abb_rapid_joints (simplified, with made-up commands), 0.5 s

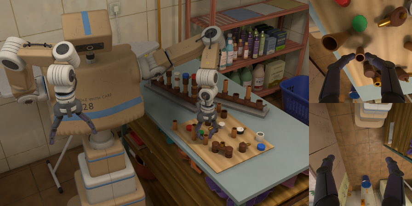R joints 149 3 -121 77 -84 60 61, 383 -144 1116, 0 0 -100, 0 100 0, 126, tips 0 -74 146, 0 74 147. L joints -21 119 6 129 -58 8 43, 266 442 853, 0 0 -100, 11 99 0, 21, tips 0 18 146, 0 -20 147. Torso joints 425. Base. Camera 1363 -180 1826, -80 28 -53, 35 94 -4
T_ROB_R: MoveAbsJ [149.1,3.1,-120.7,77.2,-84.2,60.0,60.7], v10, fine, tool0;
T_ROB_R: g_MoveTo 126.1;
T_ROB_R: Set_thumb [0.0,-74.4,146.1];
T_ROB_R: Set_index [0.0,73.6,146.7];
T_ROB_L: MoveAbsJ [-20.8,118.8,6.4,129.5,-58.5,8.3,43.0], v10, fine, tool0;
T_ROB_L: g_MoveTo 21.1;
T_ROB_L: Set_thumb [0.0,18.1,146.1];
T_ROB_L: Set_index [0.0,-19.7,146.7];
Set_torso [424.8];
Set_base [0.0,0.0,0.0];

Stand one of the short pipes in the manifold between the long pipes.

T_ROB_L: MoveAbsJ [-19.4,118.9,6.1,129.8,-59.1,9.1,43.1], v20, fine, tool0;
T_ROB_L: g_MoveTo 2.6;
T_ROB_L: Set_thumb [0.0,-9.0,131.3];
T_ROB_L: Set_index [0.0,19.5,123.6];
